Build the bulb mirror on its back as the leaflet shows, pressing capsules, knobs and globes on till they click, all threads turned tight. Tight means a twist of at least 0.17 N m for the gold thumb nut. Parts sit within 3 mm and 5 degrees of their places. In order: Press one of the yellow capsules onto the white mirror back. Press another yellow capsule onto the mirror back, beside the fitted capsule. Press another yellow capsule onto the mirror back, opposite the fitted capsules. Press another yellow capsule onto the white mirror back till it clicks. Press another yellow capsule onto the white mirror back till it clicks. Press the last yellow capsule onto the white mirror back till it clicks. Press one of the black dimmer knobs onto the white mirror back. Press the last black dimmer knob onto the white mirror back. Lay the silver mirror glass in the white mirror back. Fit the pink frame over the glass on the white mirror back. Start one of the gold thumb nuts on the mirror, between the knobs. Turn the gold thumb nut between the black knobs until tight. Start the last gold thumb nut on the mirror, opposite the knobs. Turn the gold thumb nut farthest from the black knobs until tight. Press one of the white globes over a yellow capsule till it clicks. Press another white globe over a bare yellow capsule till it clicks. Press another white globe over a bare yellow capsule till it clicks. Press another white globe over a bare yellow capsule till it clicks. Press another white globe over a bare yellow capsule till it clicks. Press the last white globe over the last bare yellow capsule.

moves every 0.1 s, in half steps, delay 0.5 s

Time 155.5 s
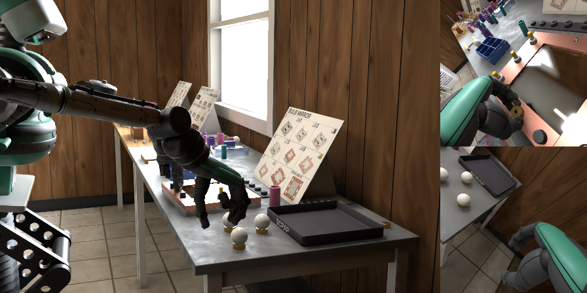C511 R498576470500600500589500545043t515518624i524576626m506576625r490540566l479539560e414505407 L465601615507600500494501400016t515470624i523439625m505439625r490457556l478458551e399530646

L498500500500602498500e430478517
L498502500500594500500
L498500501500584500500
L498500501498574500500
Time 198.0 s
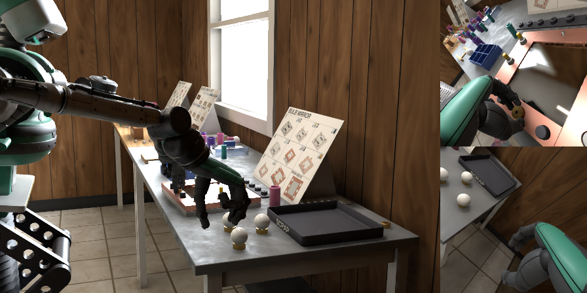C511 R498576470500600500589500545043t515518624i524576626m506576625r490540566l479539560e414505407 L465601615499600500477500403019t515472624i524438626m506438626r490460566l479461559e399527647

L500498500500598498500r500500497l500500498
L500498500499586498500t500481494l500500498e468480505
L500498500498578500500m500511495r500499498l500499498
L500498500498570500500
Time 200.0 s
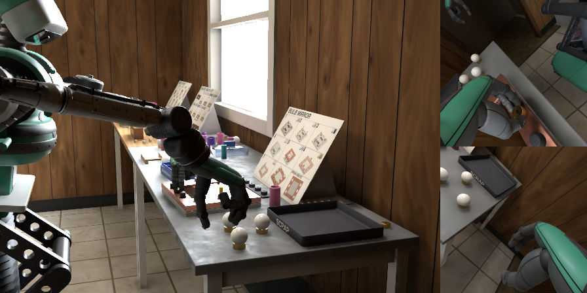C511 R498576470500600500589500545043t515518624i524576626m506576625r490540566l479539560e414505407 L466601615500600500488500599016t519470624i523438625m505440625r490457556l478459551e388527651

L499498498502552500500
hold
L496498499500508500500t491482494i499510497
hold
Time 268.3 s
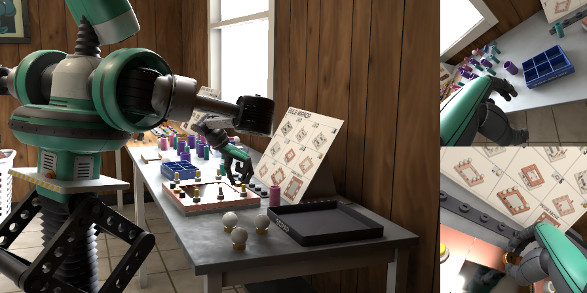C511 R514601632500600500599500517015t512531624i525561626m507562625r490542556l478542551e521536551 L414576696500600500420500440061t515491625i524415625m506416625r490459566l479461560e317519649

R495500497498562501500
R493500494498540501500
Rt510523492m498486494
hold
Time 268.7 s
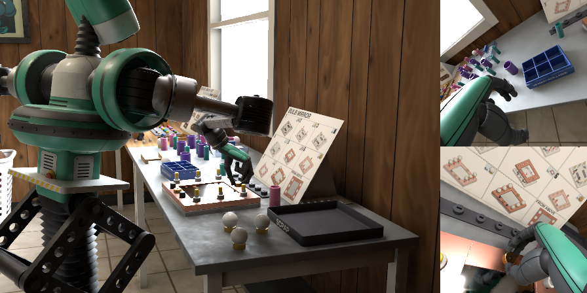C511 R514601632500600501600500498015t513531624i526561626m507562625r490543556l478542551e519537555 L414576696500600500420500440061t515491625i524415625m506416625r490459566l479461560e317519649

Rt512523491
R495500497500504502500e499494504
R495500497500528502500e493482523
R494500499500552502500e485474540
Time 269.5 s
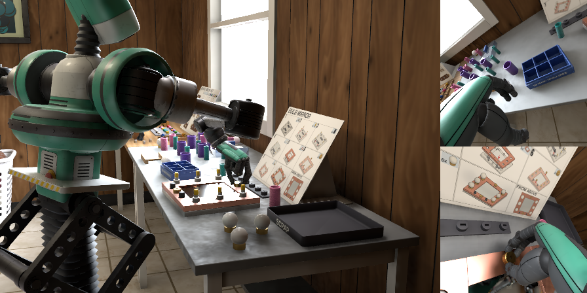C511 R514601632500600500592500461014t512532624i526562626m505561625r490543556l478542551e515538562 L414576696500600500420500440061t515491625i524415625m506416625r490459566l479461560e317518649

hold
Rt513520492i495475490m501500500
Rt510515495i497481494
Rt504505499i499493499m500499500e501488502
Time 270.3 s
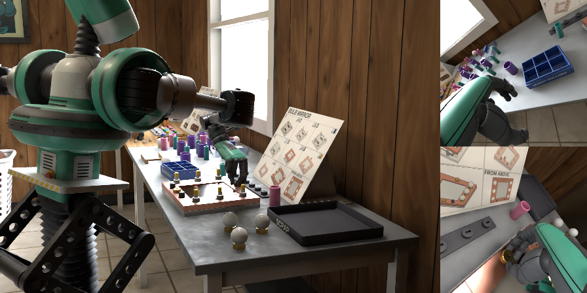C511 R513601631500600499569499428010t513534623i524565627m506555622r490543556l478542551e510534571 L414576696500600500420500440061t515491625i524415625m506416625r490459566l479461560e317518649

Rt501494500i499505499m500507501r500499501l500499501
Rt501493501i499506499m501512502r500499502
Rt502494501i499503499m501514502r500499505l501498505
Ri500499499m501509501r500499504l501499504
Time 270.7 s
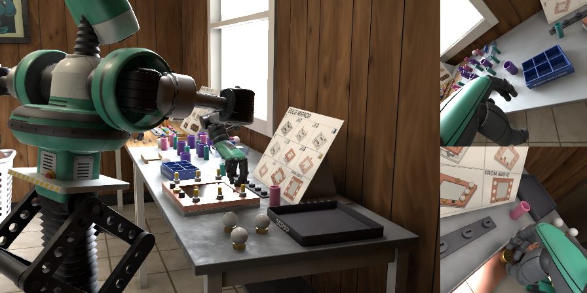C511 R513601632500600499569499427015t512532623i525568627m505556623r490543556l478542551e511533571 L414576696500600500420500440061t515491625i524415625m506416625r490459566l479461560e317519649

Rm501502500r500499507
R500496500i500498500m500498500l501498503e502488500
R500492500502494500500r500499504e506480499
R500494500502460500500l500499502e518476484
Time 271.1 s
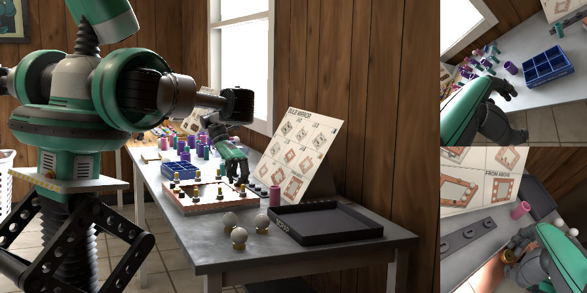C511 R513601632500600500569500428030t514526624i524573626m506568625r490542558l478540553e511533571 L414576696500600500420500440061t515491625i524415625m506416625r490459566l479461560e317519649

R504498499500422500500
R504500499500406498500l500501501
R502500499502402499500e538466443
R502502499502402500500r500500501l500501501
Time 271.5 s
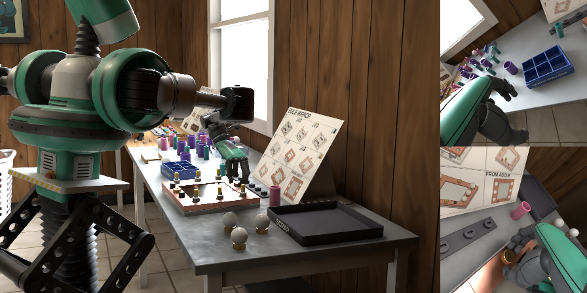C511 R513600632500600500570500429031t514524624i524570625m506570625r490540565l479538557e511530571 L414576696500600500420500440061t515491625i524415625m506416625r490459566l479461560e317519649

R504504501500410500500
R502504500500444500500l500500501
R500502500500480500500
hold
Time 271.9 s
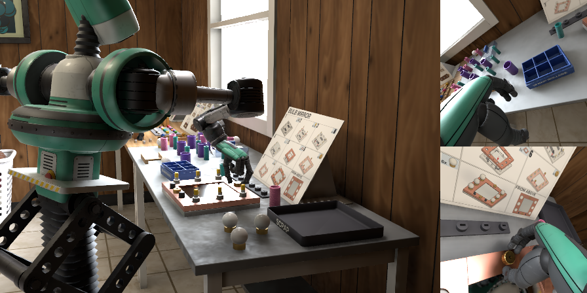C511 R513600632500600500599500485031t514524624i524570626m506570625r490540566l479539559e518524562 L414576696500600500420500440061t515491625i524415625m506416625r490459566l479461560e317519649

R500498500502500500500
hold
hold
R502500499t501503500i500497500m500498500
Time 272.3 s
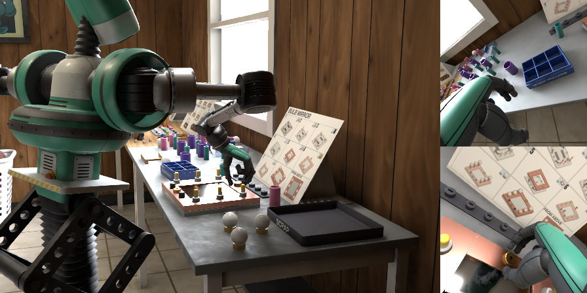C511 R513601632500600500596500529031t514524624i524570626m506570625r490540566l479539560e523522553 L414576696500600500420500440061t515491625i524415625m506416625r490459566l479461560e317519649

R505500497t501505500i500495500m500496500
Rt500505500i500494500
Rt500501500i500494500m500496500
Rt500499500i500494500m500496501
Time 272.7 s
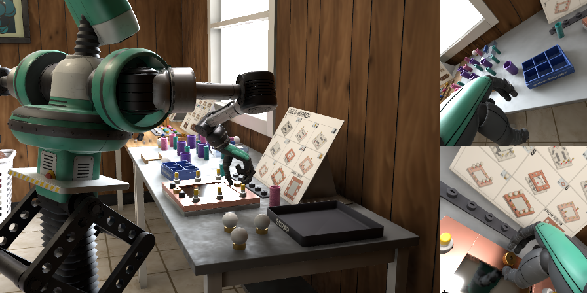C511 R513601632500600500596500529031t514524624i524570626m506570625r490540566l479539560e523522552 L414576696500600500420500440061t515491625i524415625m506416625r490459566l479461560e317519649

R502500500500502500500i500494500m500496501
R500500500500508500500i500500499m500495500
R498500500498520500500m500494500
R497500497498546501500m500494500
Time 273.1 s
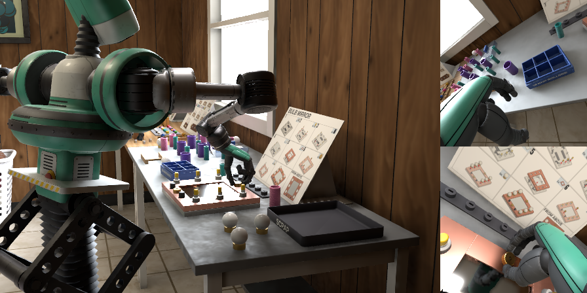C511 R514601632500600500596500529022t515527625i524564626m506566625r490540566l479539560e523522552 L414576696500600500420500440061t515491625i524415625m506416625r490459566l479461560e317519649

R496500499500574502500t501510498i499494499m500496498r500500499l500500499
R496500499500586500500t501519495i499489498m500493496r500500497l501500497
R494500501498584500500t502526491i498485496m500489493e467526554
R494500499498554500500t504525491m499487493r500500497l501501497
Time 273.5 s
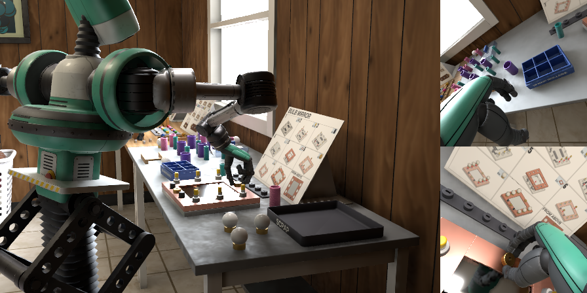C511 R514601632500600500598500522021t515526625i524562625m506561626r490540566l479539560e522522554 L414576696500600500420500440061t515491625i524415625m506416625r490459566l479461560e317519649

Rt507523492i497486495r500500497l501500497
Rr500500497l500500498
Rt509521492i496485494m500489494r500500497l500500498
R498500500500504502500
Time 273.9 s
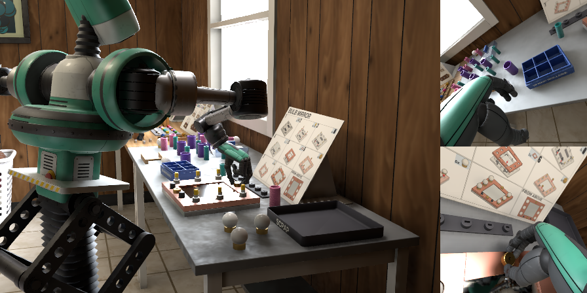C511 R514601631500600500594500465015t512530624i525561626m506560626r490540564l479539557e517528564 L414576696500600500420500440061t515491625i524415625m506416625r490459566l479461560e317519649

R498500501500528502500t509522492m500490495r500500497l500501498
R496500501500552500500
R496500501500564500500e474514531
R496498501500562502500t512522493i496484494r499501499l500501499e476498533
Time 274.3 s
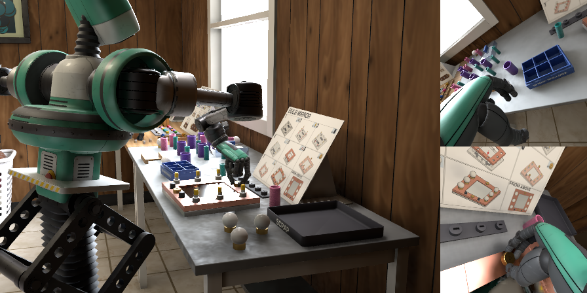C511 R514601631500600500590500457013t512531623i525561626m506558624r491540560l479539554e515529566 L414576696500600500420500440061t515491625i524415625m506416625r490459566l479461560e317519649

R496498501500540502500t514521493i496483494
R499498504500516500500t514520493i496481493m500496499l500501499
Rt514519493i496480492r500502499l500501499
hold
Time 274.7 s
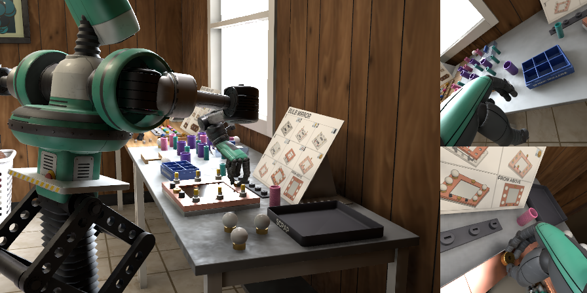C511 R514601631500600500573500432013t509532623i525561626m506558624r491540558l479540552e512531570 L414576696500600500420500440061t515491625i524415625m506416625r490459566l479461560e317519649

Rt511514495i496484494m500498499 L503502505t500498500i500503500m500502500
R503496507t504505499i498495499m500499500r500499500 L516510520500496500500t500496500i500502500l500500499
R504496509502500499500t500499500i499501500m500501500l500499501 L532518540500490500500t501488499i500506500m500506499r500500498l500499498
R504496509t500499500i500501500m500501500r500499501 L546528560500486500500t500499500i500501500m500501500r500501500l500499500
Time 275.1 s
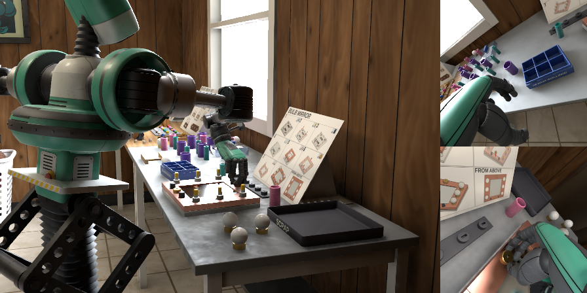C511 R513601631500600499560500420009t510534623i525562626m505554623r490541557l478541551e510531573 L414576696500600500420500440061t515491625i524415625m506416625r490459566l479461560e317519649

Rt501498500i500501499m500501499 L555534572500484500500r500500501l500500501
R503492505t501498500i500501499m500501499e500488502 L560536578500482500500
R503486505502500500500t501494500i499504499m500507499r500500501l501500501e502480500 L560536578500482500500
R503468503t503488501i499510499m501516500r500499504e506476499 L559536580502482499500
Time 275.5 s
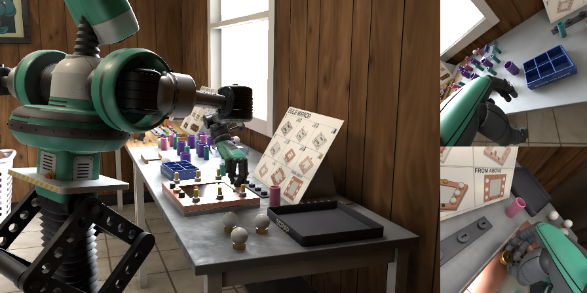C511 R513601631500600499560500420011t510533623i526564627m505555624r490541557l478542551e510531573 L418578700500600500422500437053t515486624i524418625m506418625r490459565l479461559e321519653

R504458499500498500500t503484501i498514499m501523500l501498505e510476492 L560538578502482499500
R509464486500486500500t503481501i499515500m501521501r500498503 L558536577502482500500
R517478471500474500500t502488501i499509500m500512501r500501504l500499503 L557532573502482500500e592512528
R521488462500466500500m500504501r500501504l500500503 L548528560502486499500
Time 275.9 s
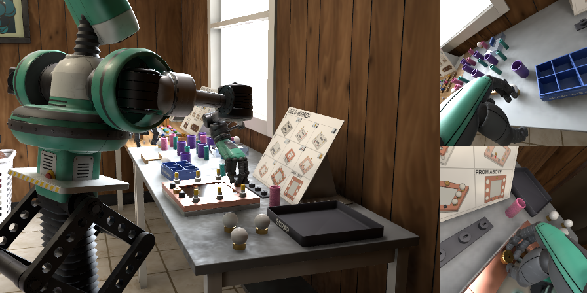C511 R513600632500600500560500420019t510530623i526567626m505560624r490541558l478541552e510529573 L430585716499600499430499428055t515488625i524419625m506418625r490460566l479461560e336521665

R524488458500464498500l500500502 L535518545502490499500
R522488458500462498500r500500502 L517510524
R522486460500462500500l500500501
R522486460500462500500
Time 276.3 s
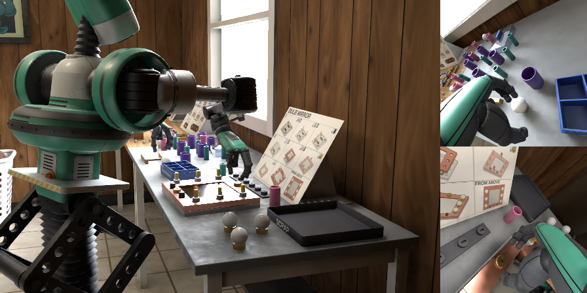C511 R515593629500600500568500426059t514510624i524584625m506584624r490539562l479539557e514524568 L442594733499600499440498420055t515488625i524419625m506418625r490460566l479461560e355524673

R522488458500464500500
R524488458500464500500e519476435 L500500500
R524488458500462500500
R524488458500462500500
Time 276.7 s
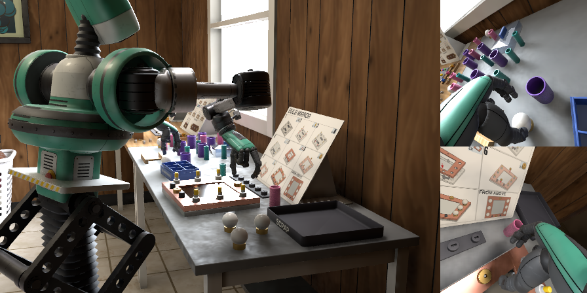C511 R521590620500600501587500451061t515509625i524585625m506585625r490540566l478539559e521520556 L447596739500600499444499417055t515488625i524419625m506418625r490460566l479461560e364526674

R522488458500464500500
R524486460500464498500
R524488458500462498500 L500498500
R524488458500462500500
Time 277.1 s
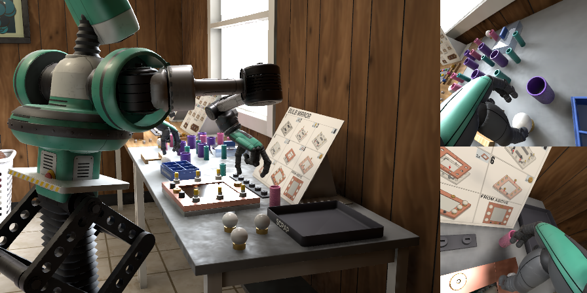C511 R525588612500600501597500474061t515509625i524585625m506585625r490540566l478539559e526515541 L447597739500600500444500417055t515488625i524419625m506418625r490460566l479461560e364526674

R522488458500462500500
R522488458500462500500
R524488458500464500500
R524488458500464500500
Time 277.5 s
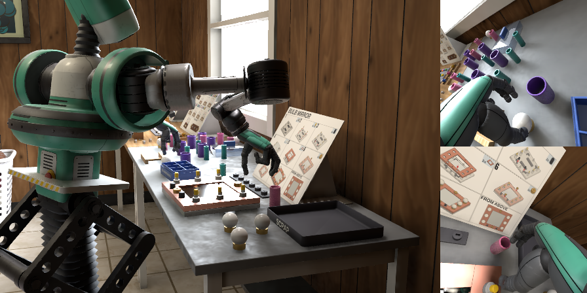C511 R530585603500600501600500502061t515509625i524585625m506585625r490540566l478539559e527514523 L447597739500600500444500417055t515488625i524419625m506418625r490460566l479461560e364526674

R522488458500462500500
R522488458500462500500
R522488458500462500500
R522488460500462500500
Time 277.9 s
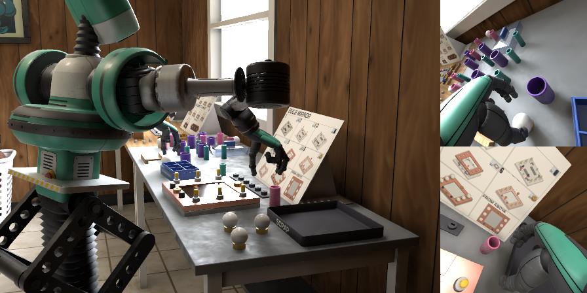C511 R535583593500600501594500533061t515509625i524585625m506585625r490540566l478539559e524515504 L447597739500600500444500417055t515488625i524419625m506418625r490460566l479461560e364526674

R522488460500462500500
R522488458500462500500
R522488460502462500500e459518457
R520488466502468500500e468518468
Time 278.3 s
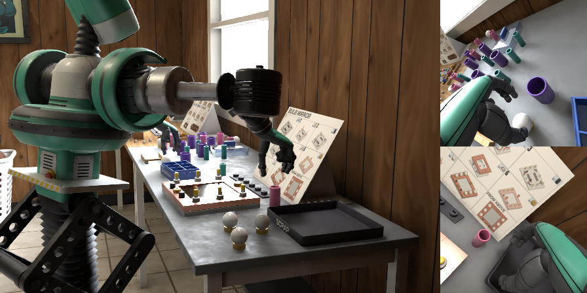C511 R539580585500600500583500555061t515509625i524585625m506585625r490540566l478539559e516518487 L447596739500600500444500417055t515488625i524419625m506418625r490460566l479461560e364526674

R515490473500474500500
R508494483500486500500
hold
R500500500500500500500
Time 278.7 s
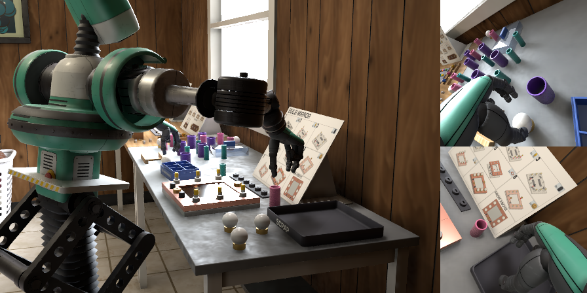C511 R544578577500600501565500576061t515509625i524585625m506585625r490540566l478539559e507521476 L447597739500600500444500417055t515488625i524419625m506418625r490460566l479461560e364526674

hold
L498502500t500497500i500503500m500503500
L484516500500498500500t500495500i500505500m500505500
L471530501t500495500i500505500
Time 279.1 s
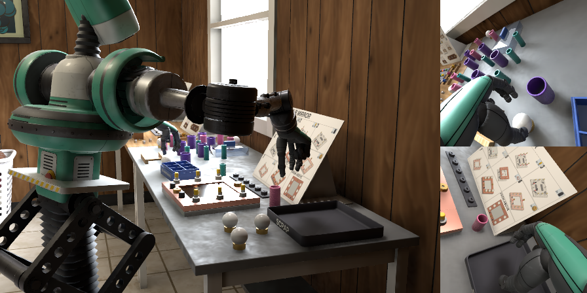C511 R546577573500600501555499583061t515509625i524585625m506585625r490540566l478539559e504523473 L447596739500600500444500417055t515488625i524419625m506418625r490460566l479461560e364526674

L475538500t500495500i500505500m501505500
L490538500t500496500i500505500m501505500
L500524500t500496500i500505500m500505500
Lt500496500i500505500m500505500
Lt500496500i500505500m500505500
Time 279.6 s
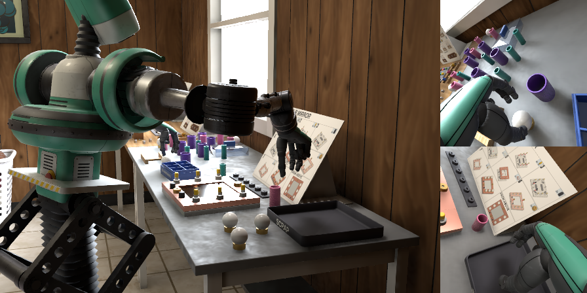C511 R546577573500600501555499583061t515509625i524585625m506585625r490540566l478539559e504523473 L444600739500600500445500417047t515485625i524423625m506422625r490460566l479461560e362527674

Lt500500499i500501500m500505500
Lt500494499i500503499m500502499
Lt501482496i499508498m500506498r500500497l500500498
Lt502473493i499512497m499510496l501500497
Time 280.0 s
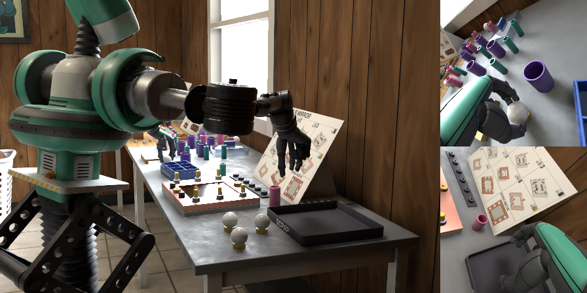C511 R546577573500600501555499583061t515509625i524585625m506585625r490540566l478539559e504523473 L442605739500600500444500417037t515480625i524428626m506428625r490460566l479461560e362529674

Lr500500497
L498496500i498513497m499512496r500500497l501499497
L498486500t502475493i498514496r500500497
L500472498r500500497l500500498
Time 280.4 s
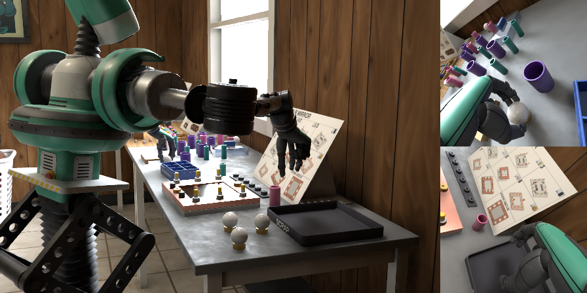C511 R546577573500600501555499583061t515509625i524585625m506585625r490540566l478539559e504523473 L442605739500600500444500417034t515479624i524430625m507430625r490460566l478461560e362529674

L509450488500504500500t502474493r500500497l500500498
L519430472500510500500e485470501
L532426452500514500500t503473492r500499497l500499498
L542438434500516500500t503471491i498515496m500512495l500499498
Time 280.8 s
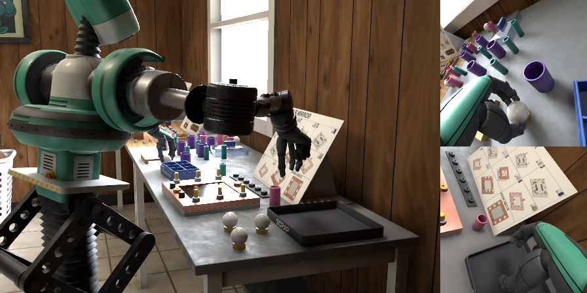C511 R546577573500600501555499583061t515509625i524585625m506585625r490540566l478539559e504523473 L442604739500600500444500417032t515478624i524430625m506431625r490460561l479460556e361529674

L551462422500516500500l500499498
L557480415498514500500r499499499
L560494411498514501500
L560498411500514502500e530496505
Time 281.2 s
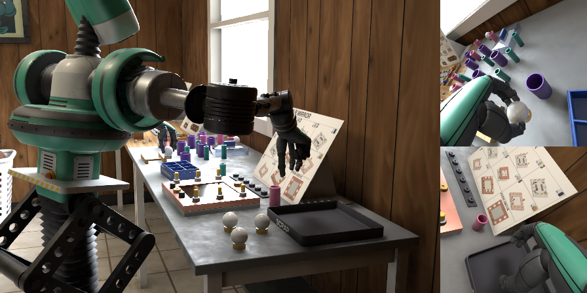C511 R546577573500600501555499583061t515509625i524585625m506585625r490540566l478539559e504523473 L446591733500600500439500420032t515478624i524431625m506431625r490460558l479460553e358524674

L562500412500514500500r500498499l500499499e534494506
L560498411498514500500
L560500409498514500500
L560498411500514500500
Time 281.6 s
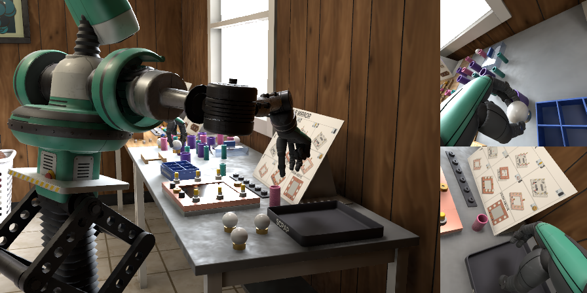C511 R546577573500600501555499583061t515509625i524585625m506585625r490540566l478539559e504523473 L458586716500600500431500427032t515478624i524430625m506431625r490458557l478459551e360523674

L560500411500514500500
L560500411500514500500e556500499
L560500411500512500500e561498496
L560498411500512500500e563500492
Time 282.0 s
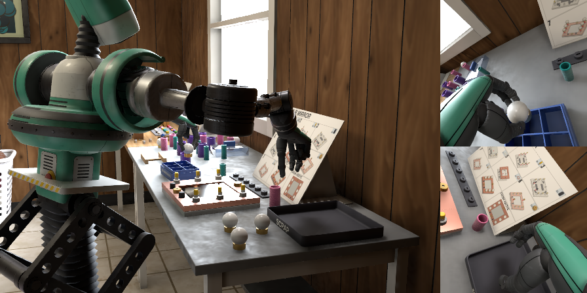C511 R546577573500600501555499583061t515509625i524585625m506585625r490540566l478539559e504523473 L471585697500600500424500435032t515478624i524430625m506431625r490457556l478458551e368523675

L558500411498514500500e564504490
L557500413500514500500e565504486
L548500427500512500500e557504487
L537498445500508498500
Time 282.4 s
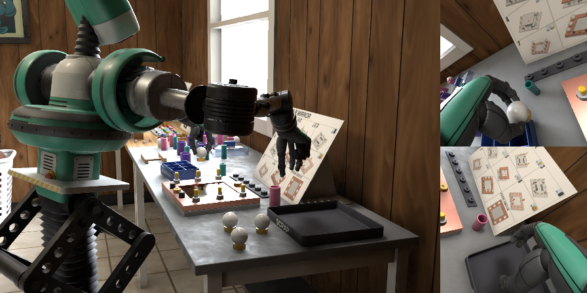C511 R546577573500600501555499583061t515509625i524585625m506585625r490540566l478539559e504523473 L484585678500600500418500443032t515478624i524430625m506431625r490457556l478458551e380523675

L519500470
hold
hold
hold
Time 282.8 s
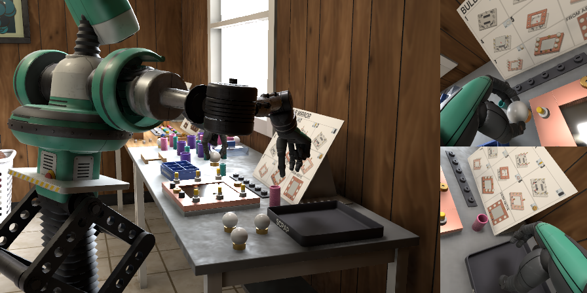C511 R546577573500600501555499583061t515509625i524585625m506585625r490540566l478539559e504523473 L497585660500600500413500451032t515478624i524430625m506431625r490457556l478458551e394524672

hold
L494512501
L487526503
L489536504
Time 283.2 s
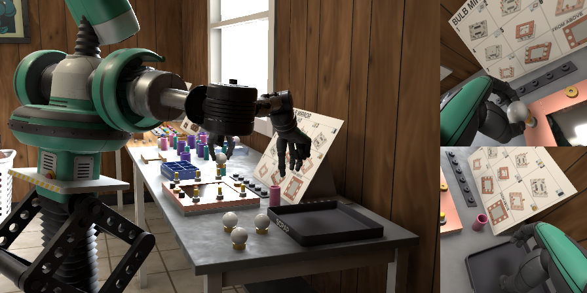C511 R546577573500600501555499583061t515509625i524585625m506585625r490540566l478539559e504523473 L499585656500600500412500452032t515478624i524430625m506431625r490457556l478458551e397524671

L496536501
L500536500
L500530500
L500518500
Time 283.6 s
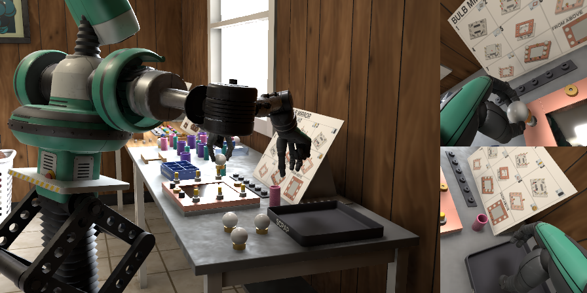C511 R546577573500600501555499583061t515509625i524585625m506585625r490540566l478539559e504523473 L498588656500600500412500452032t515478624i524430625m506431625r490457556l478458551e396526672

L500504500500500500500
R500500500
hold
L500504500
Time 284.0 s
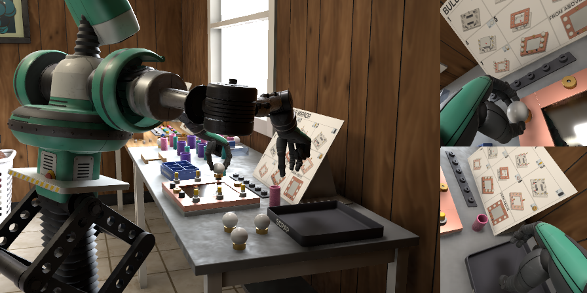C511 R546577573500600501555499583061t515509625i524585625m506585625r490540566l478539559e504523473 L497596656500600500412500452032t515478624i524431625m506431625r490457556l478458551e396529671

L500508500
L500516500
L500522500e505502497
L500528502
L500528502
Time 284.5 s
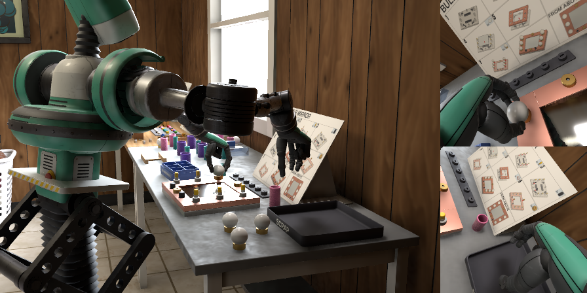C511 R546577573500600501555499583061t515509625i524585625m506585625r490540566l478539559e504523473 L497596656500600500412500452032t515478624i524431625m506431625r490457556l478458551e396530671

L498524501
L498514500
L498506500
L500500500
